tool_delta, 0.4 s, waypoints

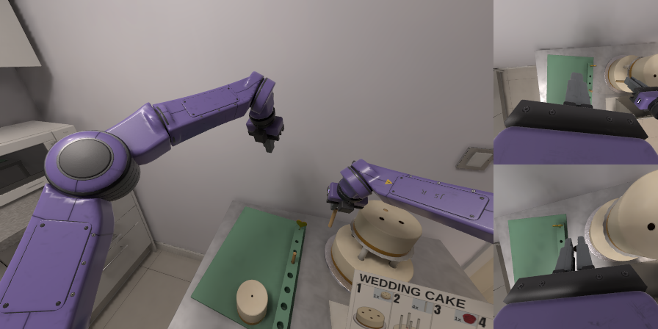R 302 419 444, 15 87 48, 95 0 -31, 11. L 77 244 534, 25 87 43, 87 0 -50, 0. Base. Camera 720, 0 50 87, 100 0 0

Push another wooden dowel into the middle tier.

R568610419497499504489 L500500500 B500500500
